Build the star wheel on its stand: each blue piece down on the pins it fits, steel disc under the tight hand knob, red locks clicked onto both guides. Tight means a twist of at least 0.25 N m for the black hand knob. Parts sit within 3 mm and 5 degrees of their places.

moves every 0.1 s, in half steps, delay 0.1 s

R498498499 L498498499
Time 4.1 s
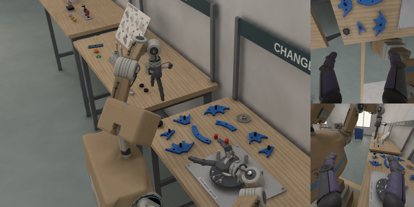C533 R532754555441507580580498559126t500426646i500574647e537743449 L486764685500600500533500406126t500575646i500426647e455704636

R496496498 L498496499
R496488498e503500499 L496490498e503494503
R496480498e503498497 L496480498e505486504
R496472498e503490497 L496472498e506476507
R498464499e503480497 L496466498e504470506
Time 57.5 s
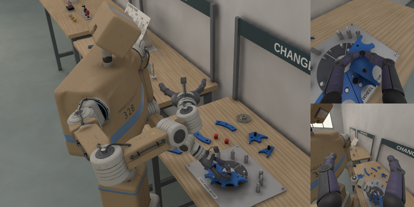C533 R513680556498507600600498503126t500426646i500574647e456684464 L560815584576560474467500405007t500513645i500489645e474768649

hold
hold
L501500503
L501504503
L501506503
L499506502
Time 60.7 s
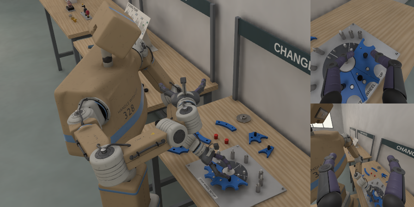C533 R513680556498507600600498503126t500426646i500574647e456684464 L559811588573563473465500406041t500529646i500472647e505758666

L475456590508520521500
L478470582510520517500
L481482577511518516500
L483492571511516516500e424536494
L482498575511516516500e444532468
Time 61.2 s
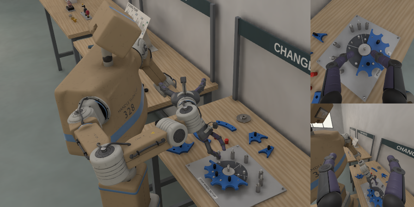C533 R513680557498507600600498503126t500426646i500574647e456684464 L554801608557576467450500413041t500529646i500472647e493760689

L481504577510516517500e482518466
L477508580512516518500e524494491
L481510572512516516500e540480518
L489508545e529480518
hold
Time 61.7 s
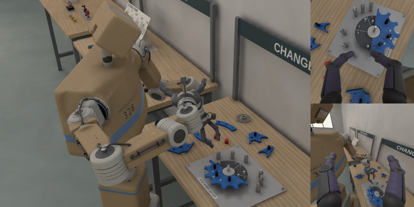C533 R513680556498507600600498503126t500426646i500574647e456684464 L549802627542585468438501422041t500529646i500472647e488762688

L497500501501500503500
hold
hold
hold
hold
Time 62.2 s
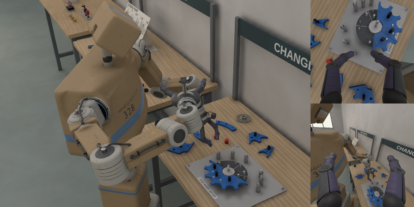C533 R513680556498507600600498503126t500426646i500574647e456684464 L549802629539587469437501422041t500529646i500472647e490761689

hold
L496498500
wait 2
L498498499
hold
L495498511
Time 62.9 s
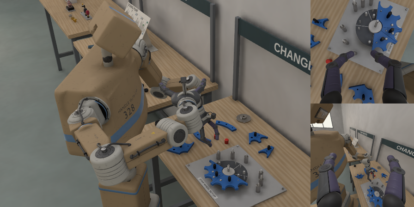C533 R513680556498507600600498503126t500426646i500574647e456684464 L549803628539587469437500422041t500529646i500472647e490761689

L490498537e493486541
L484498561499500502500e487470573
L481502572e482458588
L479508576501504503500e479454585
L479516576506508507500e482458569
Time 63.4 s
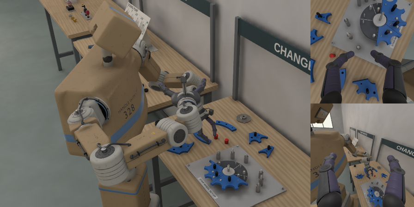C533 R513680556498507600600498503126t500426646i500574647e456684464 L546803639538587469437500422041t500529646i500472647e487756701

L481522577509512510500
L481528577511516514500
L478534578515520515500e515458535
L479536576519522517500e526458531
L482536575520522518500e536458523
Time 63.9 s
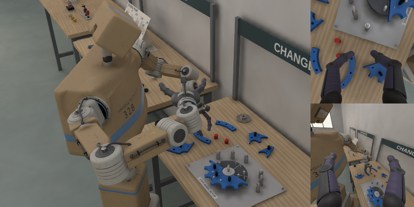C533 R513680557498507600600498503126t500426646i500574647e456684464 L541810658526592473428500430041t500529646i500472647e485746715

L482536569522522519500e537470510
L483536563523522517500e537476501
L484534556521522516500e536484494
L484530550520522513500e533490491
L486526540519518511500e529496489
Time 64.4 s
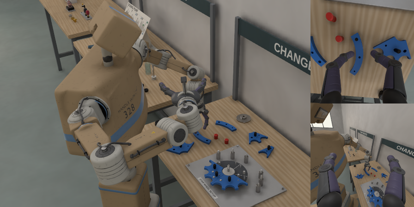C533 R513680557498507600600498503126t500426646i500574647e456684464 L537821676508599488416500446041t500529646i500472647e493738719

L491520531516514507500
L493514521511510505500
L494508513507506503500
hold
hold
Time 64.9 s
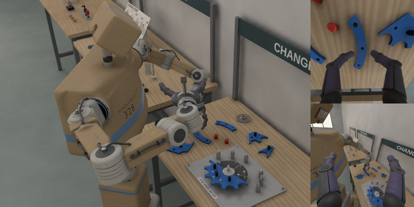C533 R513680557498507600600498503126t500426646i500574647e456684464 L535826684500600499410500457041t500529646i500472647e497737717

hold
hold
hold
hold
L497496497
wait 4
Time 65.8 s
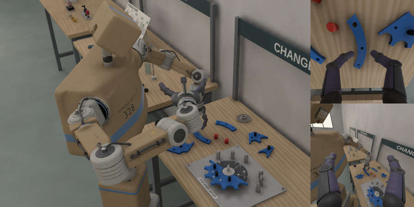C533 R513680557498507600600498503126t500426646i500574647e456684464 L535826684500600500410500457041t500529646i500472647e497738716

hold
L497498501
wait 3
L497512501
L497526501500502500500i500501500
L496536500t500494499i500509498
L497534501t500497500i500502500
L498526499t500492498i500512497
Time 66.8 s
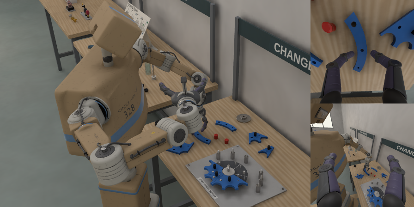C533 R513680557498507600600498503126t500426646i500574647e456684464 L535831684500600500410500457038t500528646i500474646e496740715

L498516499t500501501i500498501
Lt500502501
Li500494501
Lt500503501i500494501
Li500494501
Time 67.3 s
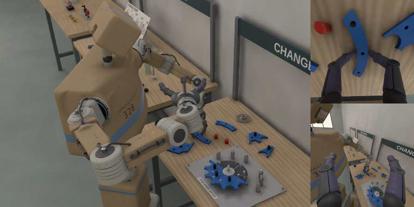C533 R513680557498507600600498503126t500426646i500574647e456684464 L535835684500600500409500458030t500524646i500478646e496741714

Lt500497500i500502501
Lt500496500
Li500504500
Lt500496500i500505500
hold
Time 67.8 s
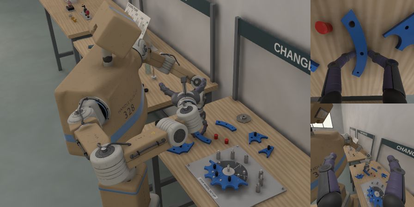C533 R513680557498507600600498503126t500426646i500574647e456684464 L535835684500600500409500457028t500521646i500477646e496741714

Li500501500
Lt500493498i500511497
Lt500485494i500523491
Lt500479491i500531486
Lt500480491
Lt500479491
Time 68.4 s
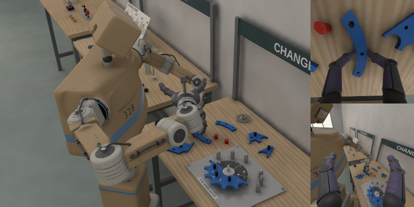C533 R513680556498507600600498503126t500426646i500574647e456684464 L535835684500600500409500458022t500519645i500480646e496742714

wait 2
L502478495500506500500
L508456488500516500500
L521442472501536498500e535478496
L530442458500556500500e555470485
L535452452500566500500e566468475
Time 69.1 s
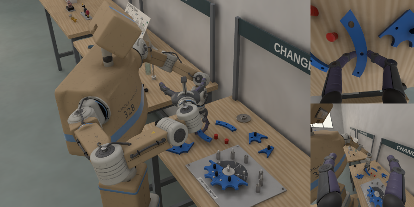C533 R513680557498507600600498503126t500426646i500574647e456684464 L538827680501600500403501474022t500518645i500480646e499739714

L535462452499566502500e564468470
L535470452500566500500e562470464
L535474452500564500500e562468460
L535480452500564500500e560468454
L535480452500564500500e554472452
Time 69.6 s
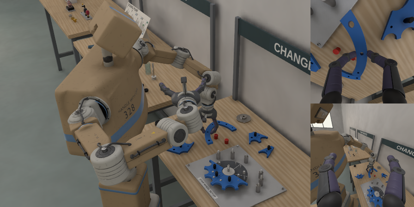C533 R513680557498507600600498503126t500426646i500574647e456684464 L547819668500600500406500533022t500518645i500480646e514731707

L535482452500564500500e547476449
L535484452500566500500e545480443
L535486452500564500500e539484443
L535488452500564500500e535486441
L535488452500566500500
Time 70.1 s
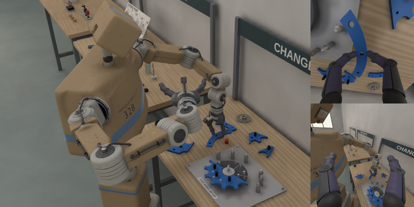C533 R513680557498507600600498503126t500426646i500574647e456684464 L557816655500600500439500579022t500518645i500480646e526725694

L535490452500566500500
L533490451500566500500
L532492453501564498500
L534492454501564498500
L534492454498564499500
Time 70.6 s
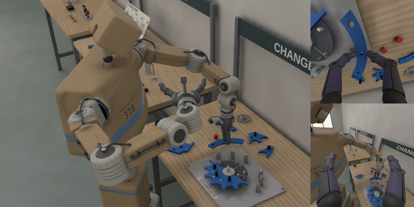C533 R513680556498507600600498503126t500426646i500574647e456684464 L567815642500600501494499600022t500518645i500480646e532721678

L528492462498554499500
L519496471500542500500
L509504484501524498500
L500510496
L497508503
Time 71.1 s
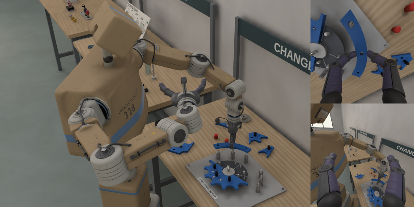C533 R513680556498507600600498503126t500426646i500574647e456684463 L573815634501600501531499595022t500518645i500480646e534719663

hold
hold
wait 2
L495496502
L494496504
L493496506
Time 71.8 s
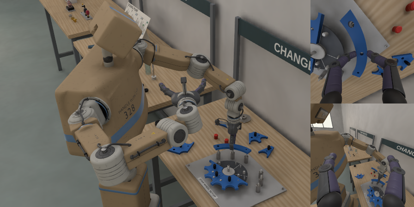C533 R513680556498507600600498503126t500426646i500574647e455684463 L573816634501600501531499595022t500518645i500480646e534720662

hold
hold
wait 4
L497498501
L500500500498502499500
L501504498
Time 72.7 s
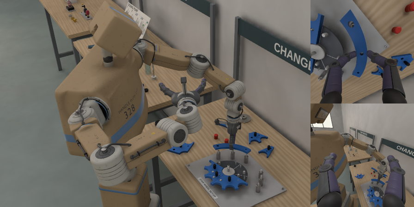C533 R513680556498507600600498503126t500426646i500574647e456684463 L573816635501600501531499595022t500518645i500480646e534720663

L498506499
L496508500
L495508502
L496508505
L497508503
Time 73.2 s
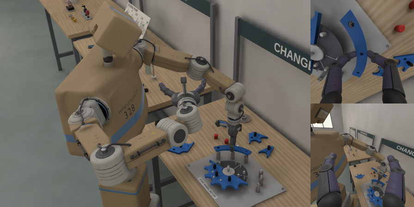C533 R513680556498507600600498503126t500426646i500574647e456684463 L573819634501600500531500595022t500518645i500480646e533722661

L495508502
L495508502
L497508503
L495508502
L495508502
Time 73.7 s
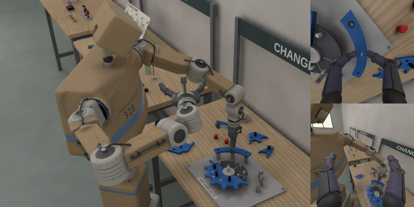C533 R513680556498507600600498503126t500426646i500574647e455684463 L573822634501600500531500595022t500518645i500480646e533724658

L495508502
L495504502
L495500502
hold
hold
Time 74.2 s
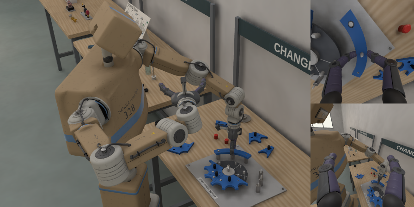C533 R513680556498507600600498503126t500426646i500574647e456684463 L573824634501600500531500595022t500518645i500480646e532725656

Lt500484494i500523491
L494496504t500495498i500508498
L494494504t500501500i500499500
L491492505499498502500t500503500i500497500
L481480509499486502500t500505500i500496500
L467468514502470501500t500509500i500493500
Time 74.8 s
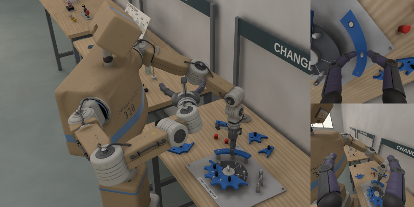C533 R513680556498507600600498503126t500426646i500574647e456684464 L573823634501600500531500595026t500521646i500478646e532725657

L451464522501448503500i500495500
L435470528500430504500t500504500
L429476532499420508500e488504576
L428484534497420512500e488496567
L429488532493420515500e487490564
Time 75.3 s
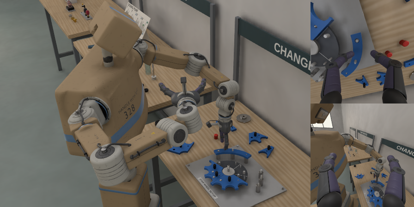C533 R513680556498507600600498503126t500426646i500574647e455684463 L561817640498600500483500599041t500529646i500472646e531724677

L430492530491420516500t500496500i500504500e478498569
L430494530487422518500
L429496532483424519500t500496500i500504500
L431498533477424516500t500496500i500504500
L431500533476424514500t500499500i500502500
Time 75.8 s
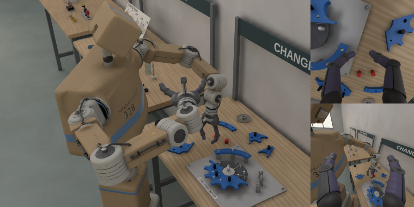C533 R513680556498507600600498503126t500426646i500574647e456684464 L543815647489598485423500563033t500525646i500475646e524725698

L431502533471424511500t500492498i500512497
L430506530465424509500t500497499i500505499
L432508529463426503500t500489497i500515495
L433508527461428498500t500503502i500496502
L431512526459430493500t500504502
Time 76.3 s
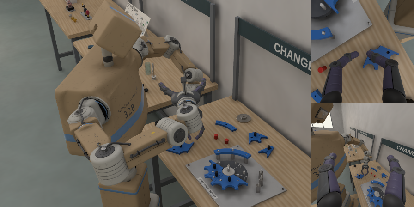C533 R513680557498507600600498503126t500426646i500574647e456684464 L526816655500590456400500501016t500517644i500485644e500722724

L433516527461432489500
L445520526467440485500i500496501
L456520520474454484500
L470522513484470486500e474544490
L482518507493484492500
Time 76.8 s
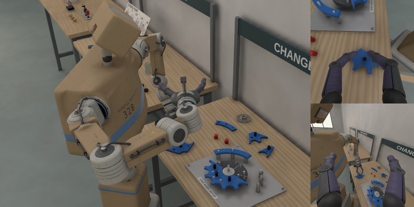C533 R513680557498507600600498503126t500426646i500574647e456684464 L512820661535572440414498449025t500521646i500480646e484721731

L493510501
L494504499499498497500
hold
hold
hold
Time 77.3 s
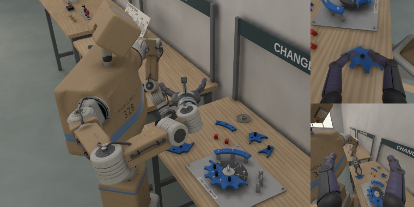C533 R513680557498507600600498503126t500426646i500574647e456684464 L510823662542568440418500443025t500521646i500479647e482725730

L498498499
L501498498
L502498496
hold
L498498499
hold
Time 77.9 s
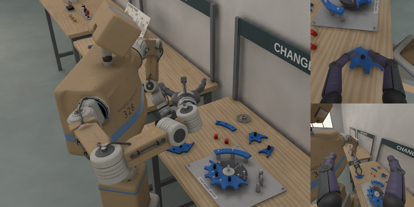C533 R513680557498507600600498503126t500426646i500574647e456684464 L511823661542568440418500443025t500521646i500479647e482726730

hold
L496512498
L497528497t500495500i500505500
L498536499500498500500
L498534499t500495500i500505500
L497524501t500495500i500505500
L497512501t500495500i500505500
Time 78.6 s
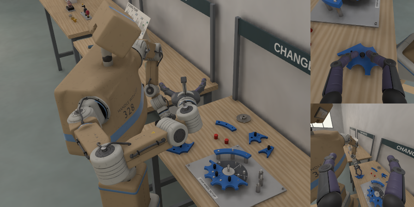C533 R513680557498507600600498503126t500426646i500574647e456684464 L511830661542568440418500442016t500516646i500484647e481732727

Lt500498499i500503499
Lt500492496i500513494
Lt500485492i500524488
L498498499t500480490i500529484
L499494497
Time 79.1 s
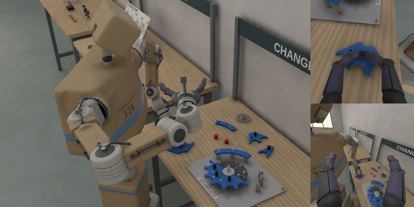C533 R513680557498507600600498503126t500426646i500574647e456684464 L511832661542568440419500442008t500512645i500488646e481733726

L502478495500502500500t500483492i500524487
L511458490t500490496i500516493
L532442473500506500500t500493497i500512495
L553436456501510498500t500491497i500514495
L567440444501514498500t500489495i500517492
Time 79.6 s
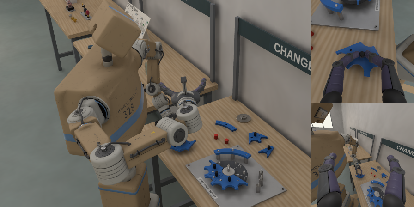C533 R513680557498507600600498503126t500426646i500574647e456684464 L514825659541568439418499443008t500512645i500488646e483728728

L571452440500514500500t500486494i500520490
L574462437497514501500t500485493i500523488
L577468436498516499500t500483492i500526487
L579474437500516500500t500481490i500528484
L579478432500516500500e560522459
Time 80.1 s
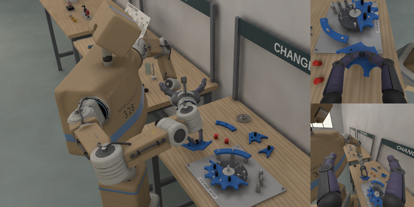C533 R513680557498507600600498503126t500426646i500574647e456684464 L532814643534568434411500454007t500512645i500488646e492726726

L581482431500514500500
L581486431500514500500t500482491
L578490434502516501500
L574498437502516501500
L560508448500512500500
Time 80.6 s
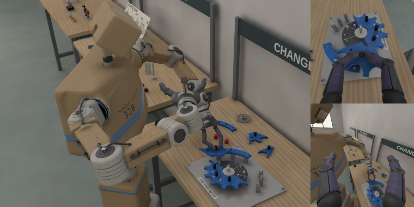C533 R513680557498507600600498503126t500426646i500574647e456684464 L553810624524568430405500467007t500511645i500488646e508733712

L544516461500508500500
L520518480
L504516495
hold
hold
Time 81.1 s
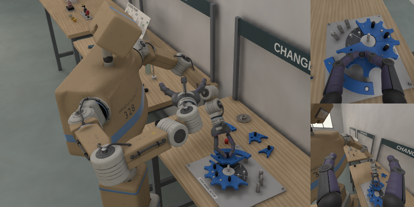C533 R513680556498507600600498503126t500426646i500574647e456684464 L563815616519568429404499474007t500511645i500488646e515737699

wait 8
L497496501
hold
hold
L498498499501494498500
L498502495502486496500
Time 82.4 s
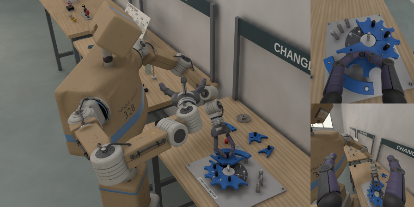C533 R513680556498507600600498503126t500426646i500574647e456684464 L563815616519568429404500473007t500511645i500488646e515737699

L496504494500484496500
L495506496499490497500
L496508500
L497508501
L497508501
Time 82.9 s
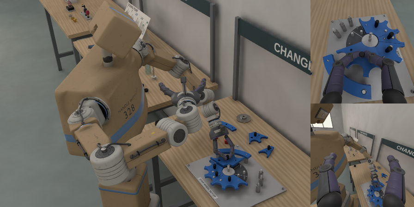C533 R513680556498507600600498503126t500426646i500574647e456684464 L563817615527568432406502465007t500511645i500488646e513740700

L497510501
L497508501
L497508501
L497506501
hold
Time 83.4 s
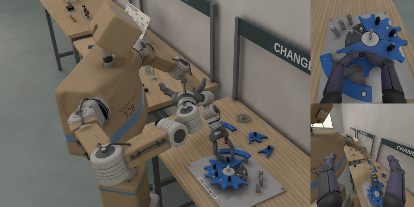C533 R513680556498507600600498503126t500426646i500574647e456684464 L563820615527568431406502465007t500511645i500488646e512741698

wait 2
L497500501t500491496i500515493
L497498501t500499500i500501500
L497496501t500502500i500498500
L497492503t500504500i500496500
L497478507500498500500t500507500i500494500e506484511
